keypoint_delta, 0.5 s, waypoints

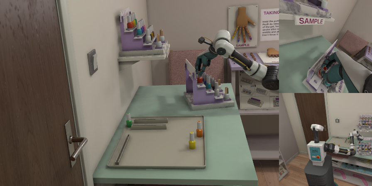R 274 501 1789, -29 95 -8, -31 -1 95, 10, tips 15 34 124, 24 59 125, 6 59 125, -10 43 56, -22 42 51. Base. Camera 691, -3 31 95, 100 8 0

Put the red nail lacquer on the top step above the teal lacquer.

R499501500505500488497500511t500493500i500507500m500507500r500499502l501499501 B500500500
